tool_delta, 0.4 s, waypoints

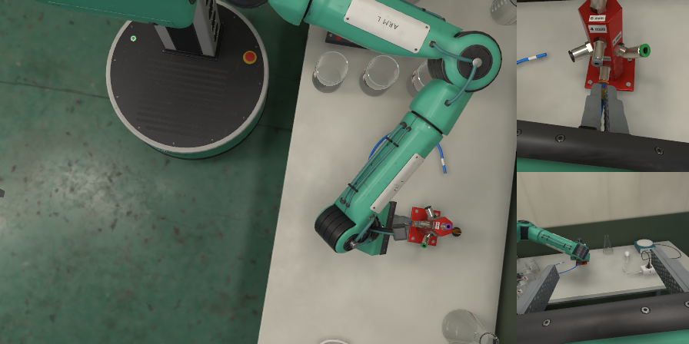R -386 714 -12, 97 7 -24, -24 -9 -97, 110. L 315 1101 4, 77 64 5, -16 27 -95, 5. Camera 1169, 0 99 10, 100 0 0

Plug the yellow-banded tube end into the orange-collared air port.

R500500501500500500500 L510500511500503499495
